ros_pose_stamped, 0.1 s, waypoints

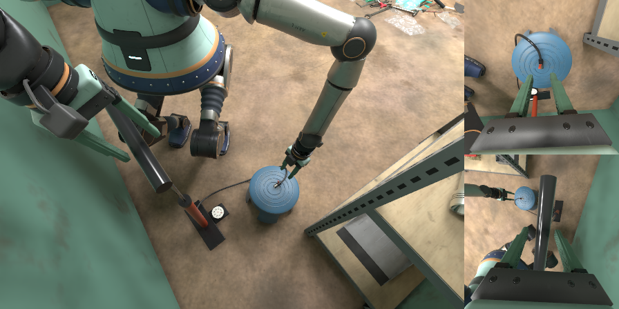R 418 157 801, -11 24 -96, 73 -64 -24, 55. L 196 482 302, 12 -12 -99, 70 72 0, 36. Camera 566 363 1117, -44 -12 -89, -21 98 -3
right_pose: {position: {x: 0.4181, y: 0.1566, z: 0.8007}, orientation: {x: -0.906, y: -0.403, z: 0.001, w: 0.133}}
right_gripper: {position: 0.0553}
left_pose: {position: {x: 0.1961, y: 0.4815, z: 0.3016}, orientation: {x: 0.375, y: 0.923, z: -0.031, w: 0.080}}
left_gripper: {position: 0.0357}

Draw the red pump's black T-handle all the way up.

right_pose: {position: {x: 0.4221, y: 0.1474, z: 0.8375}, orientation: {x: -0.906, y: -0.402, z: 0.003, w: 0.134}}
left_pose: {position: {x: 0.1960, y: 0.4817, z: 0.3018}, orientation: {x: 0.375, y: 0.923, z: -0.031, w: 0.084}}
